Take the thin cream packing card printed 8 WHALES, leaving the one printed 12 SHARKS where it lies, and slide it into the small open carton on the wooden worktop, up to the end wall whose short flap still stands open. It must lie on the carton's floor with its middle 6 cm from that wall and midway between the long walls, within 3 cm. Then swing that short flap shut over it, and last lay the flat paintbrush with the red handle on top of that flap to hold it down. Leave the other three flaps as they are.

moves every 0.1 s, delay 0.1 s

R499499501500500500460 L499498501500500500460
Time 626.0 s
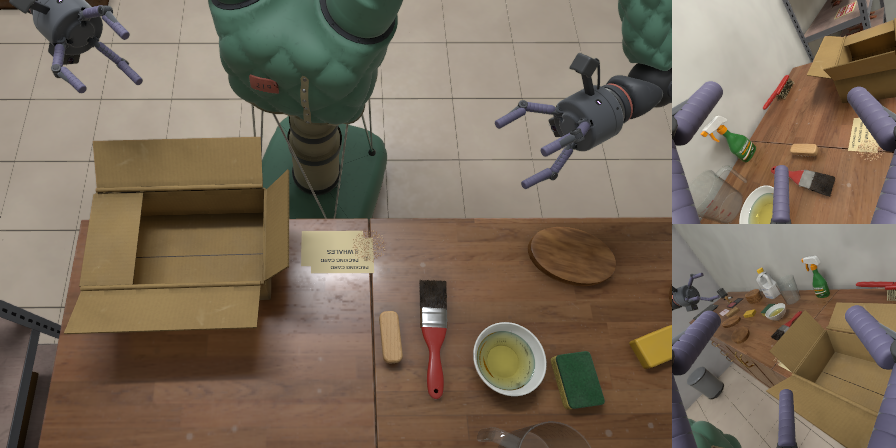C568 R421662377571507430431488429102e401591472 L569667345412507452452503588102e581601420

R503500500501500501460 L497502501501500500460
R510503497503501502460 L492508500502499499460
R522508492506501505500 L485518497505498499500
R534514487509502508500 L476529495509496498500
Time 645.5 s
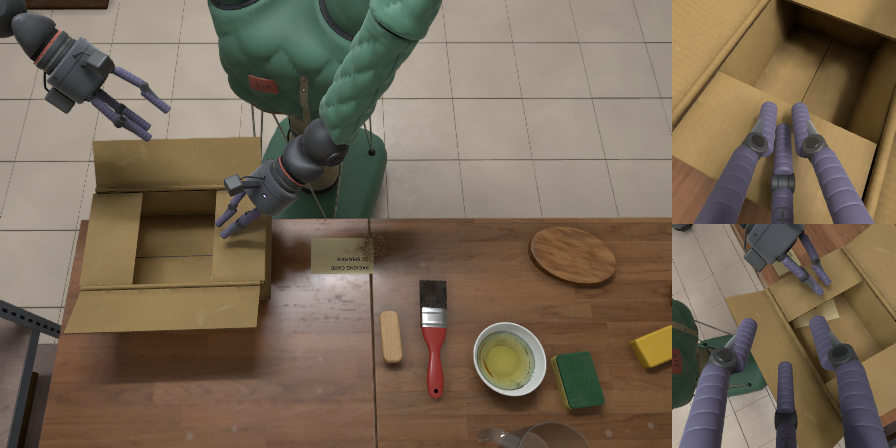C568 R429679366567569472493468406050e407599461 L455719338427558463435460564016e535610391

L507473505
L506479504
L504487503
hold
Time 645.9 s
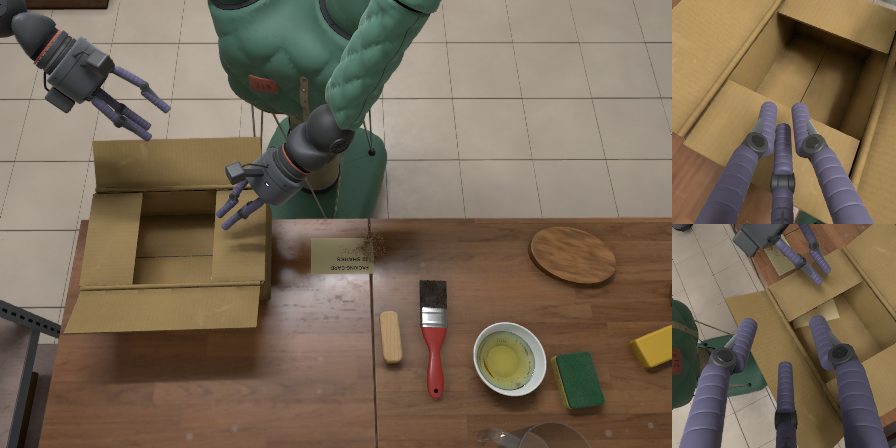C568 R429679366567569472493468406050e407599461 L457711339427558463435460564016e538604396

hold
hold
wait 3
R502498502 L501499501
hold
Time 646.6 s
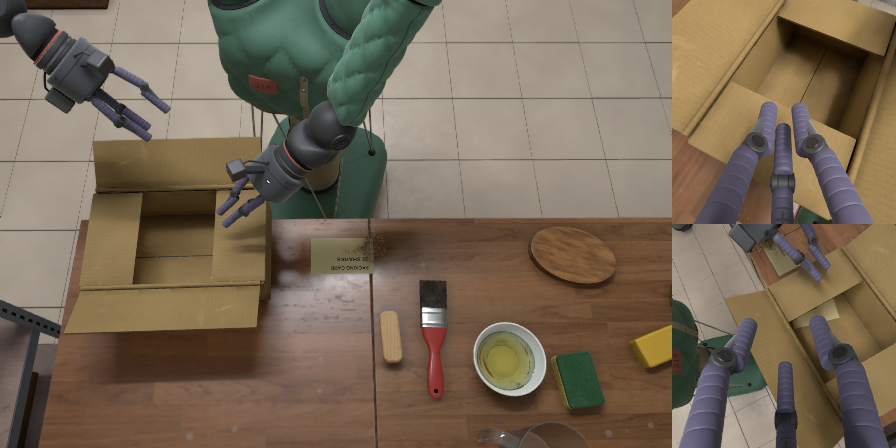C568 R429679366567569472493468406050e407599461 L457709339427558463435460564016e539603397

hold
hold
hold
L508498498500500498540
L518498494499499496540
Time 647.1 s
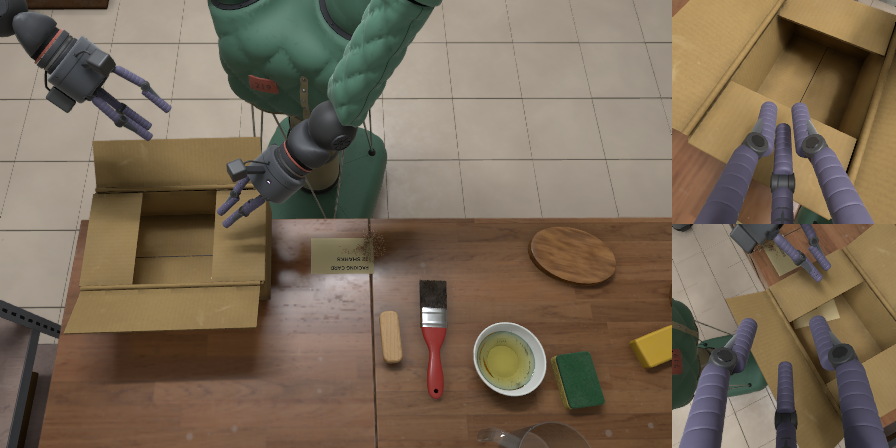C568 R430679367567569472493468406050e407599461 L458710339427558463435460565016e539603397

L534499489498497491540
L547500484498496487540
L558502480497494484540
L563505477496493482533
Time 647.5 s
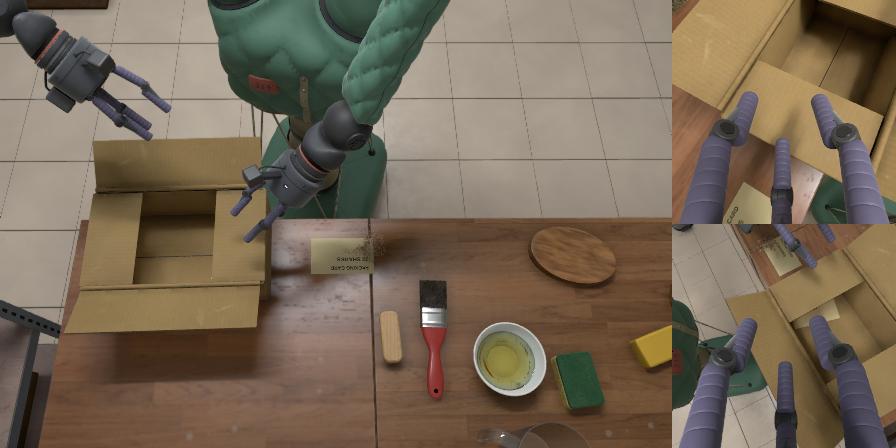C568 R430679367567569472493468406050e407599461 L469710335435564460429468563056e542601399

L566509476495492481500
L566511476494492480500
L562513478494491481500
L556514481494492483500
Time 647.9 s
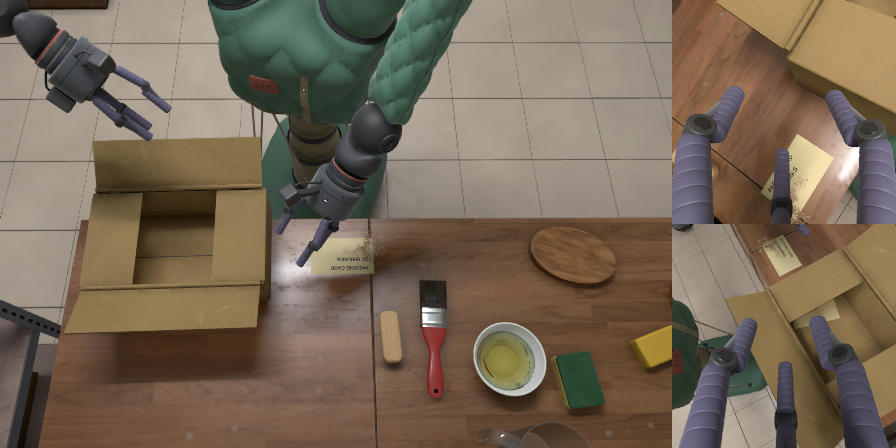C568 R430679367567569472493468406050e407599461 L491713326454573450419488558082e548601404

L552515483494492484500
L550515485494492485500
L548515486493492486500
L540512489494494489500
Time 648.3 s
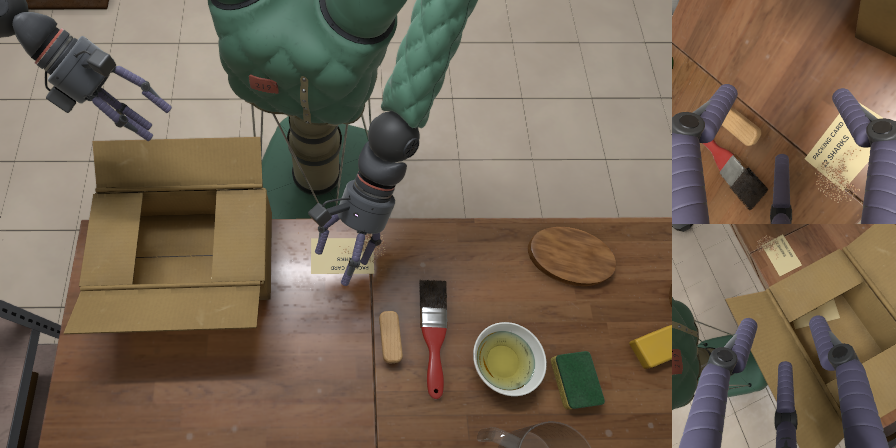C568 R430679367567569472493468406050e407599461 L508719320472576442414507550084e548610413

L528508493495496492500
L519504495497497495500
L514503497497498496500
L512502497
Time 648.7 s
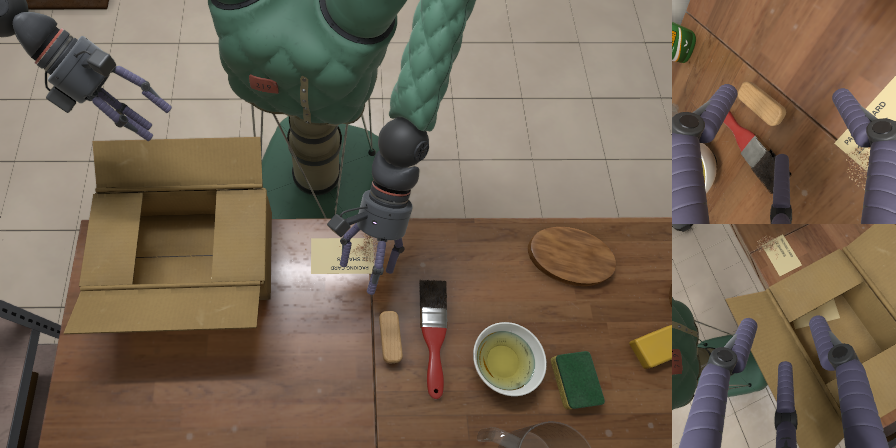C568 R430679367567569472493468406050e407599461 L518722317482575437413518546084e547619420

L511503498498499498500
L512502498498499498500
L512503498498498497500e498510503
L512502498497498497500e499507501
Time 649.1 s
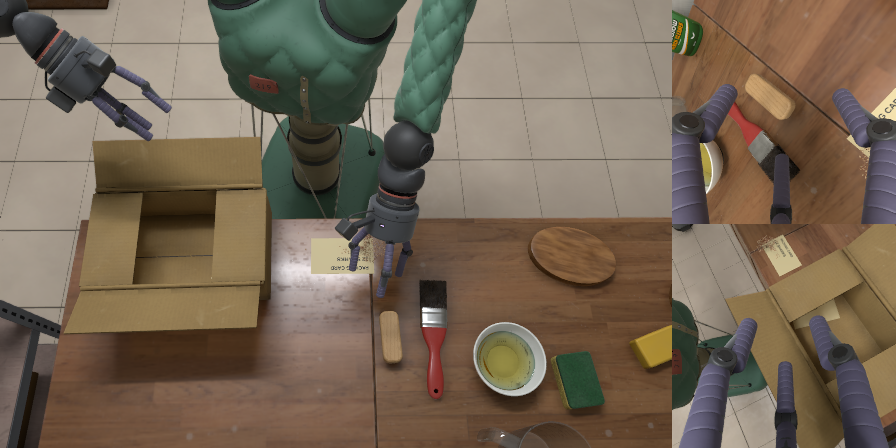C568 R430679367567569472493468406050e407599461 L522723315485574435413521544084e546622421

Re501504498 L512502498497498497500e500505499
L512502498e502502497
R500499501 L512502497497499498500e502503496
L513502497497499498500e502503496
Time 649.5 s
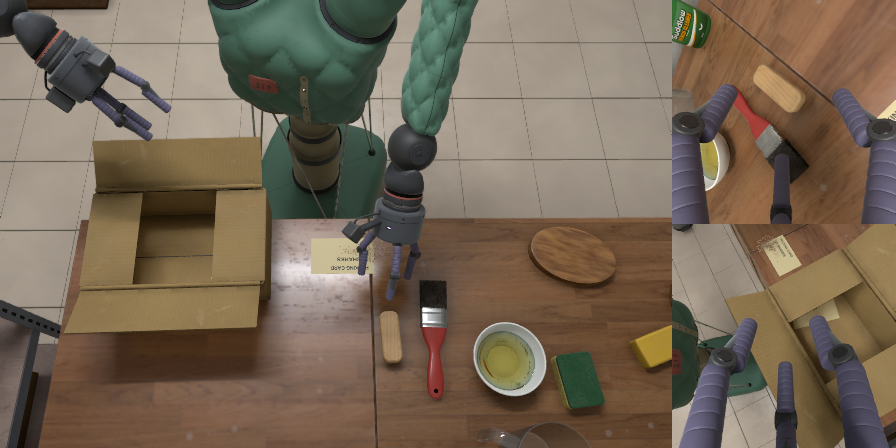C568 R430679367567569472493468406050e407600461 L526725314488573432413525542084e546624422

L513503497497499497500e501505497
L514503498497499497500e502504496
L513503498497499498500e503502495
L513502498497499498500e503502495
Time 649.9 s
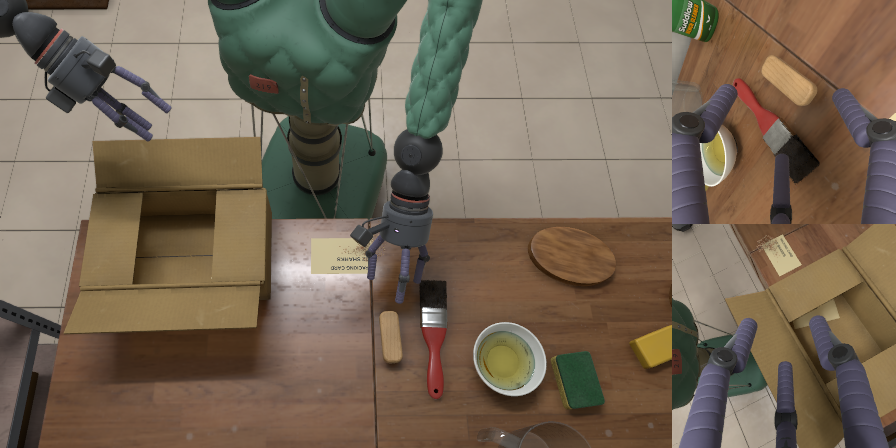C568 R430679366567569472493468406050e407600461 L530726313491571430413529540084e547625421

L513502497497499498500e503502494
L513502497497499498500e502505495
L513502497496499498500e503503495
L513503498e503504496
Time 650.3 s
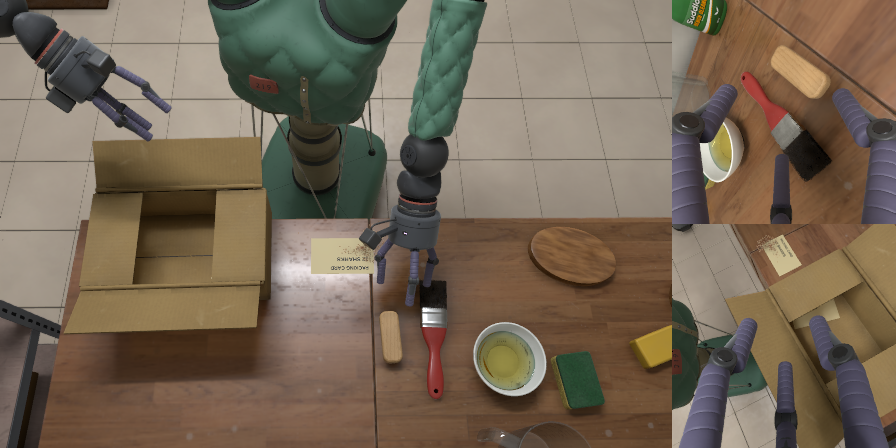C568 R430679366567569472493468406050e407600461 L535727312493569428413532538084e548626420

L517505497496499498500e504506494
L526507495493499498500e509506489
L533510494491499497500e514505482
L533510495491500498500e517504480
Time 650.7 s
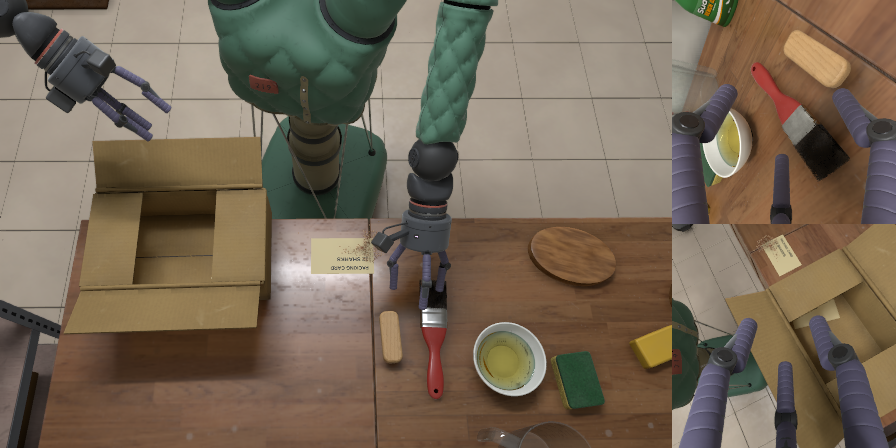C568 R430679367567569472493468406050e407600461 L541730310496564424414536535084e549627418

L528509495492500498500e517502479
L520506497
L510502499497500499500
hold
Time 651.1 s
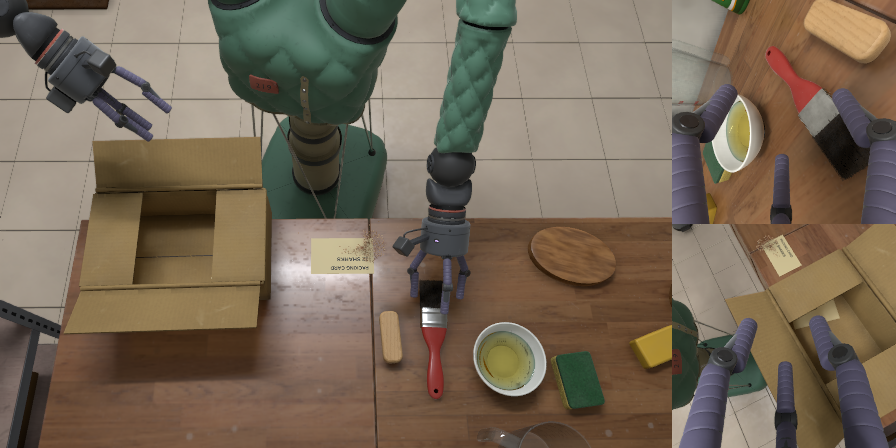C568 R430679366567569472493468406050e407600461 L550733308497558419414540532084e555628412

hold
hold
hold
L501505497
L500513493
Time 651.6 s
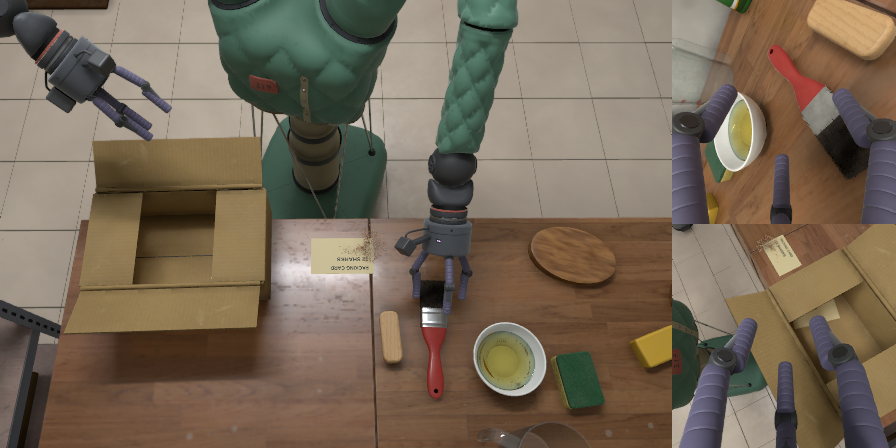C568 R430679367567569472493468406050e407600461 L551733308497557418414541532084e555628411

L500522487
L500526484
L500525485
L500521488
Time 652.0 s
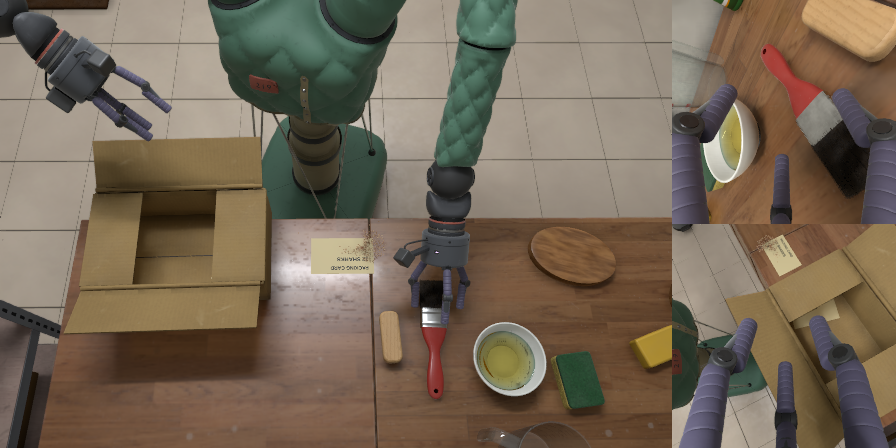C568 R430679366567569472493468406050e407600461 L551740304497558418414541532084e556634406

L500516491
L500513494500500500460
L500508496500500500460
L500504499500500500460
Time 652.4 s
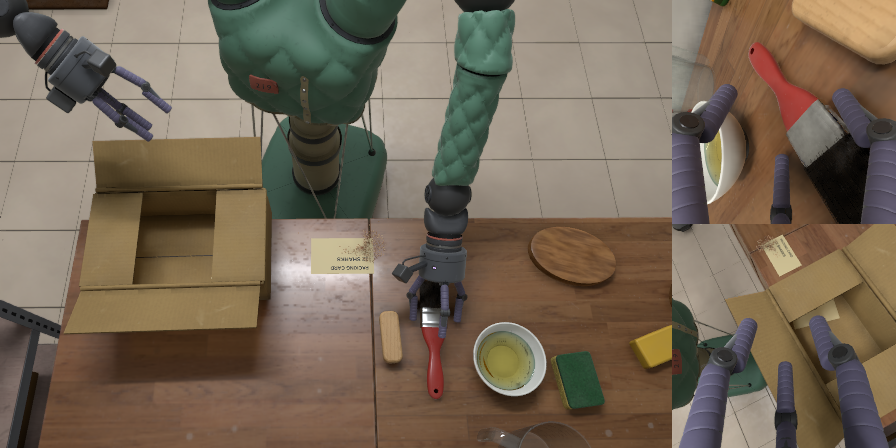C568 R430679366567569472493468406050e407600461 L551747300497558418414541532084e556640401

L500500500
L500499501500500500460
L500498501500500500460
L499498501500500500490
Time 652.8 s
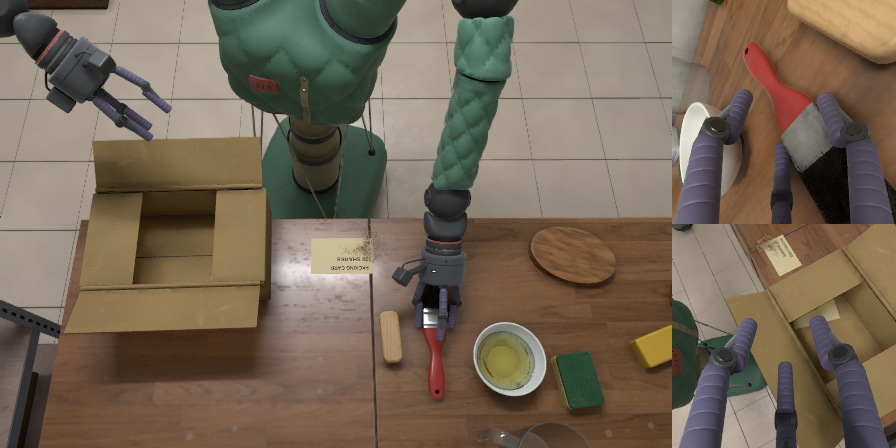C568 R430679366567569472493468406050e407600461 L551748300497558418414541532060e556641400

L499498501499500500490
L499497501499500500490
L500493501
L500486501500500500500
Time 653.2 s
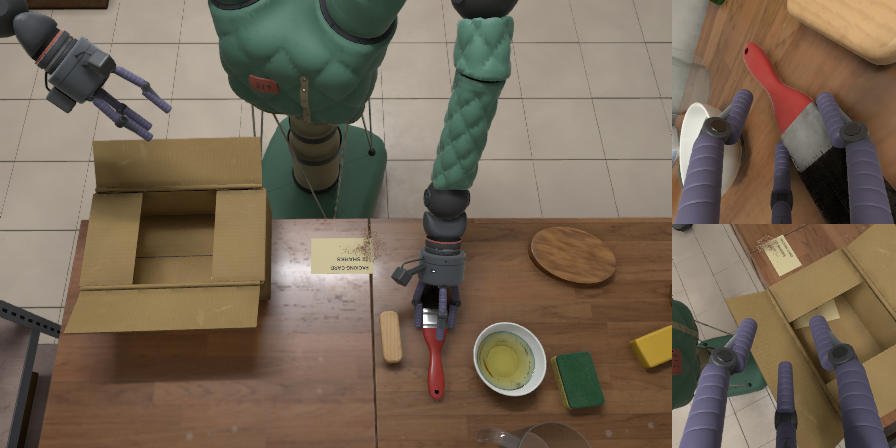C568 R430679366567569472493468406050e407600461 L551748300497557418414541532059e556641400

L500477501
L500471501
L500472501
L500477501
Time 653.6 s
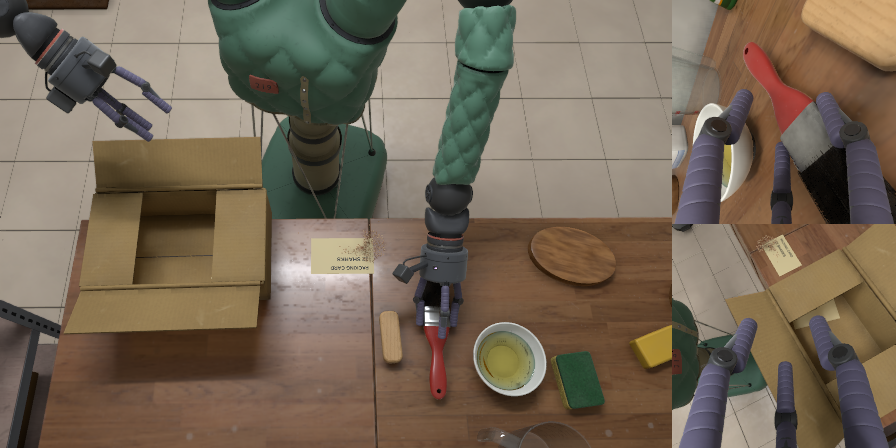C568 R430679366567569472493468406050e407600461 L551743300497557418414541532059e556637402

L499486501
hold
hold
hold
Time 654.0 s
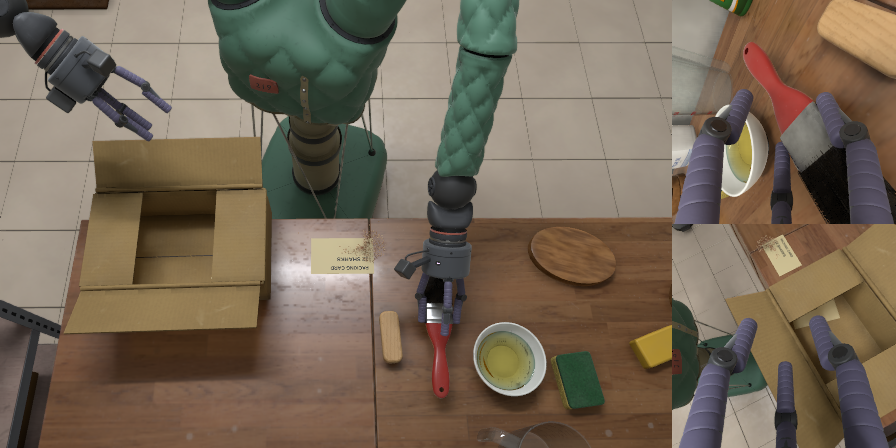C568 R430679366567569472493468406050e407600461 L551737300497557418414541532059e556633404

L493494504501501499500
L485488507502503498500
L471480512504506496500e488486515
L459473517506509495500e486478518
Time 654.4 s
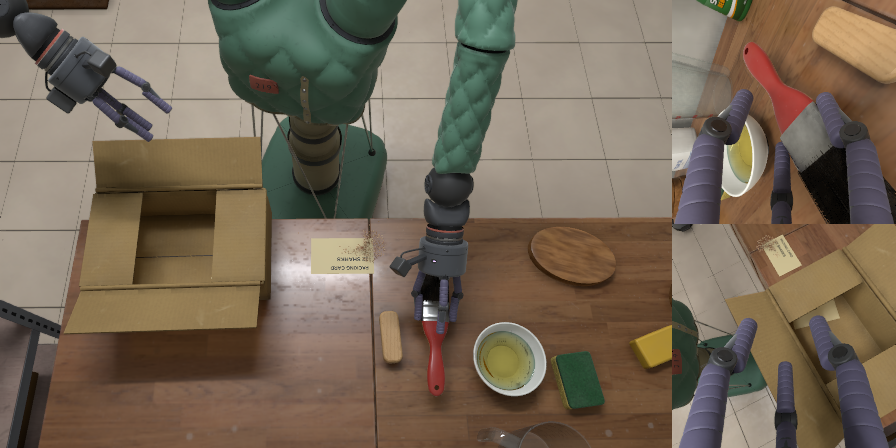C568 R430679366567569472493468406050e407600461 L548735301496559419416542534059e555632405

L448468522507512494500e486471518
L443466525507514494500
L442465527507516496500
L441464527506518497500
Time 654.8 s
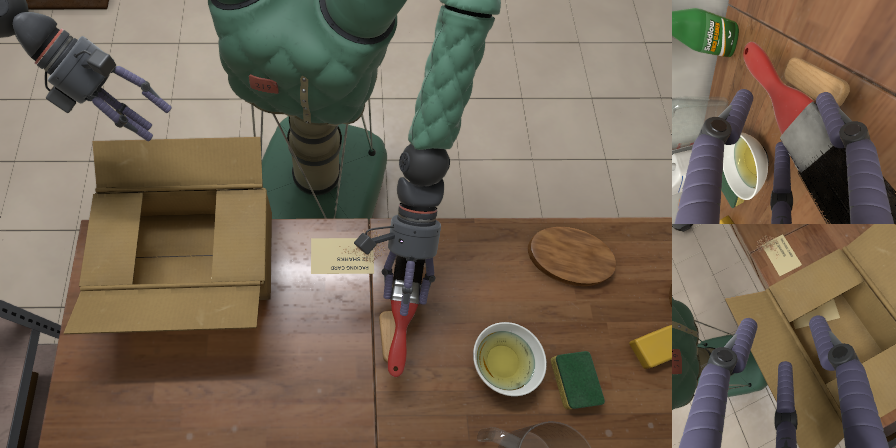C568 R430679366567569472493468406050e407600461 L529724309489566426426544550059e549620413

L441463528505519499500
L443464528504519501500
L454470524502516502500e497483516
L465478519501513502500e500481502
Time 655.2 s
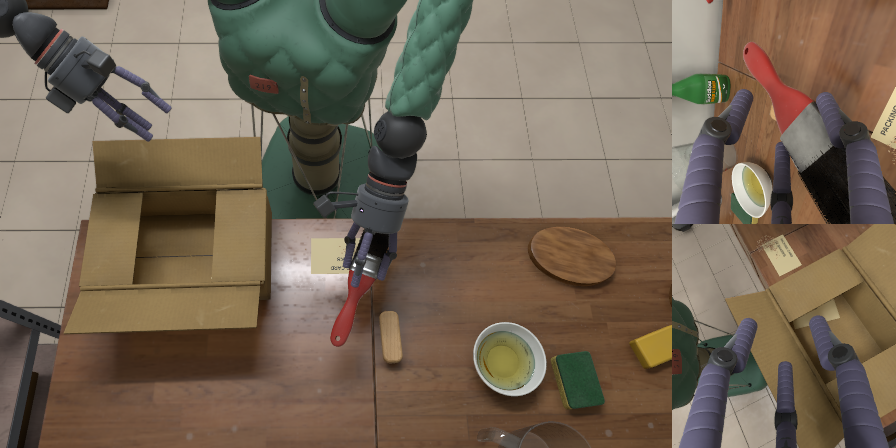C568 R430679367567569472493468406050e407600461 L511713318475570433438542566059e548612421

L472484515501510502500e503477490
L474487513501509502500e503476485
L476489512500508502500e502480484
L469489516499511503500e501481483
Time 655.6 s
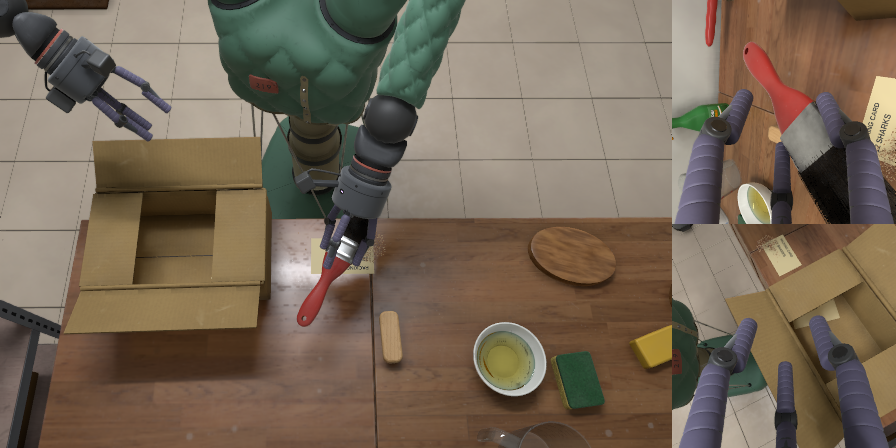C568 R430679366567569472493468406050e407600461 L502708322466570437445540573059e549605418

L455488522499516505500e499480480
L442490527498520506500e494484475
L434495528498521507500e489491475
L432501528496521507500e484500473
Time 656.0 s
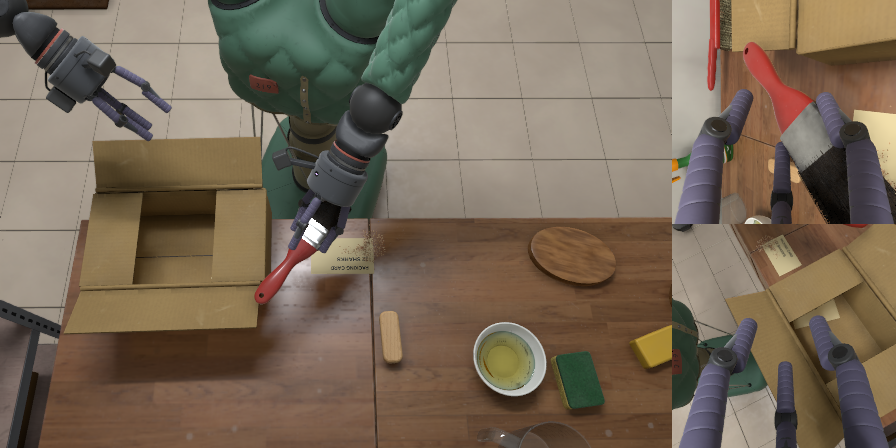C568 R430679367567569472493468406050e407600461 L488706329453567442456539581059e548600414

L434505526495520508500e481508474
L443509522495517507500
L456513517496513506500
L471518512497509504500
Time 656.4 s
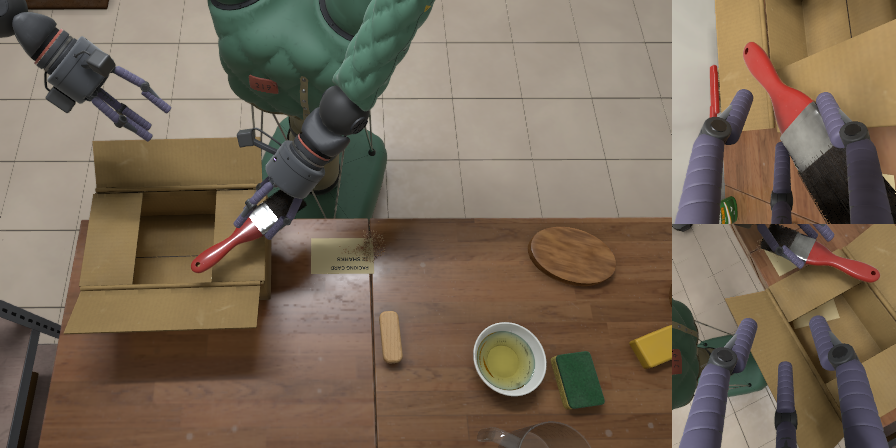C568 R429679366567569472493468406050e407600461 L466708337437560451471540587059e543601406

L485524507
L494525503
L499521501
L500513501
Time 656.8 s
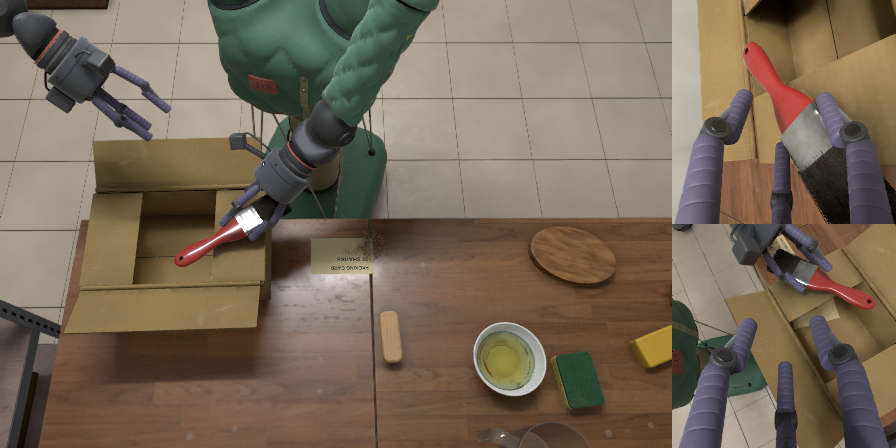C568 R429679366567569472493468406050e407600461 L461717339432557454475541588059e538608398

hold
L501501501
hold
hold
L501498500500500500514
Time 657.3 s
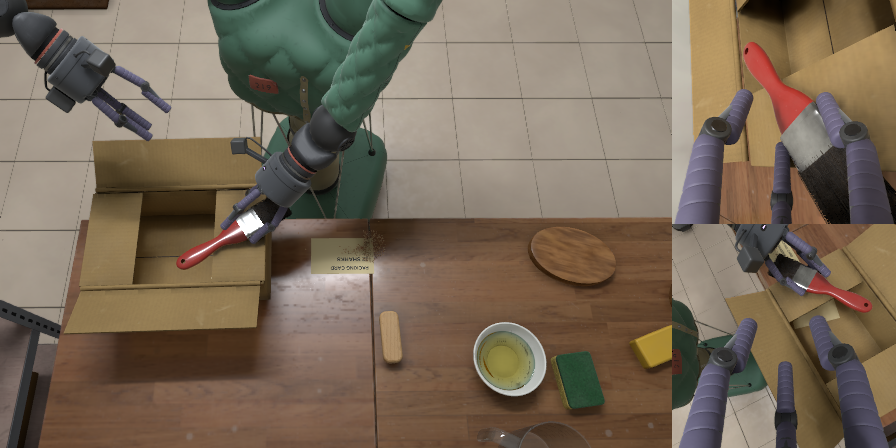C568 R429679367567569472493468406050e407600461 L461719339432557454475541588059e537609397

L500497501
L500496501
hold
hold
L501498501
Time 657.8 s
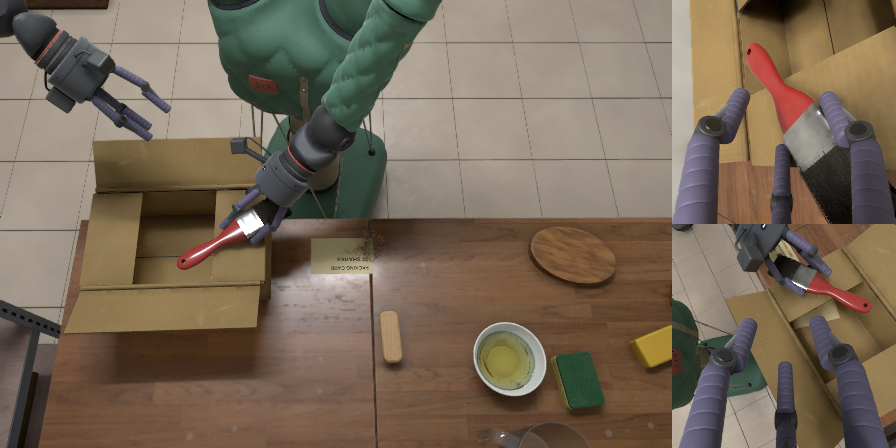C568 R429679367567569472493468406050e407600461 L461718339432557454475541588071e538609397

L502493502
L505485504
L510473507
L515463511
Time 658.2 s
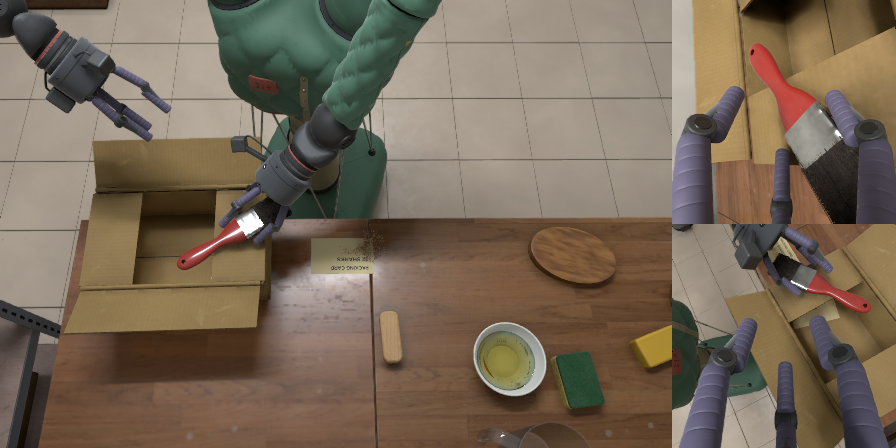C568 R429679366567569472493468406050e407600461 L462715339432557454475541588073e539606400

L522456516
L528454520
L531457522
L530461521
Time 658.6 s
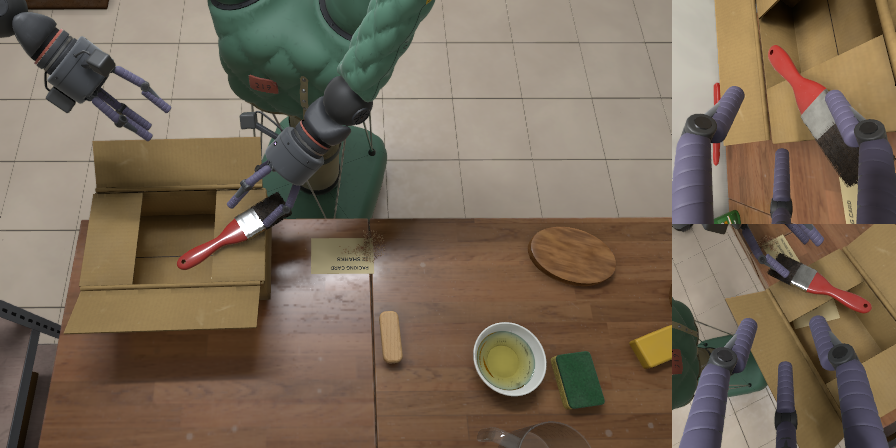C568 R429679367567568472493468406050e407600461 L468703343432557454475541588073e545598409

L524470517e518476526
L517479512e512482515
L509489507
L504494503
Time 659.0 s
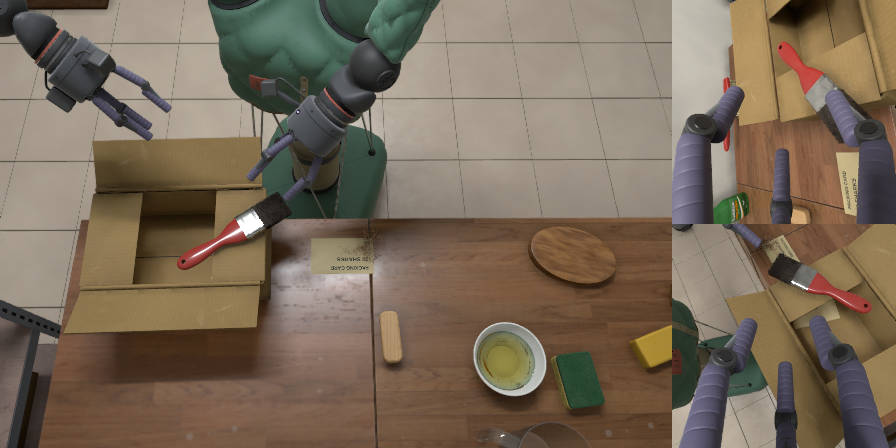C568 R430679367567569472493468406050e407600461 L477692349432557454475541588073e552588421

hold
hold
hold
hold
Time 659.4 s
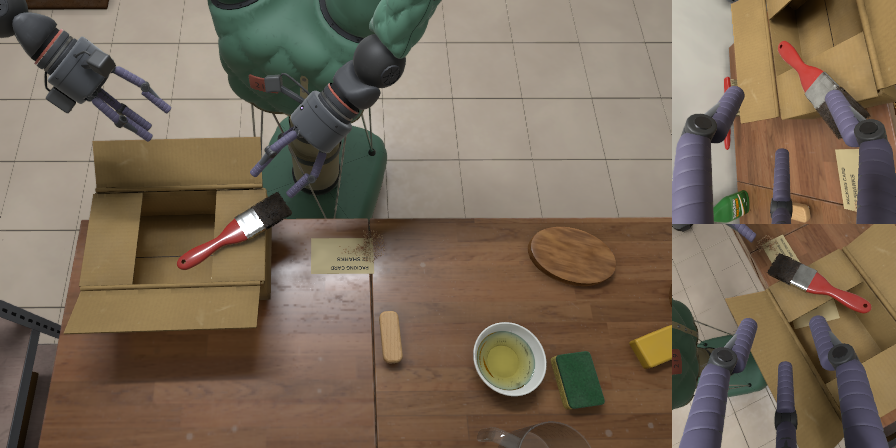C568 R430679366567569472493468406050e407600461 L477691350432557454475541588073e553588421

hold
hold
hold
hold
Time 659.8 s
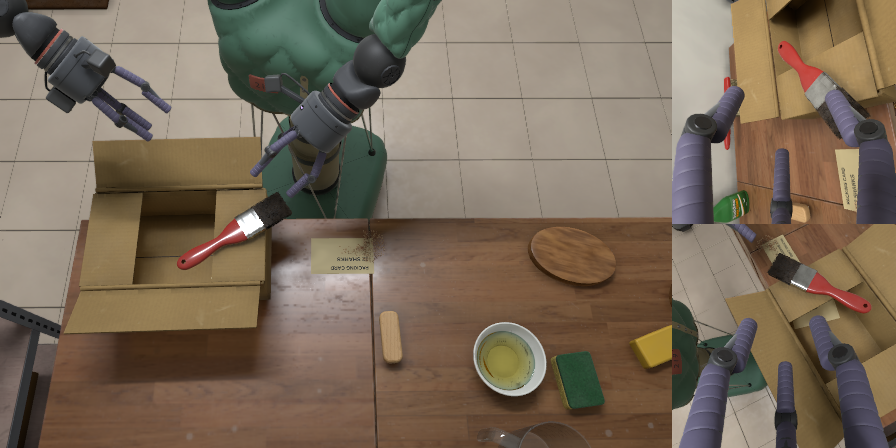C568 R430679366567569472493468406050e407600461 L477691350432557454475541588073e553588421

hold
hold
hold
hold
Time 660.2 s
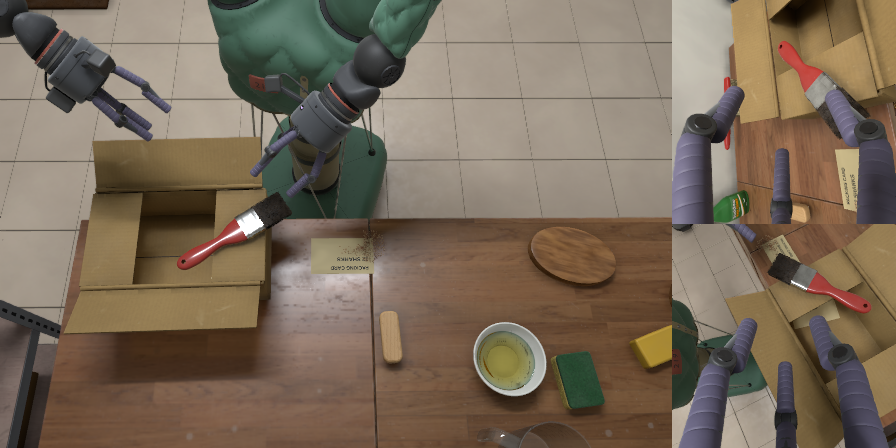C568 R430679367567569472493468406050e407600461 L477691350432557454475541588073e553588421

done
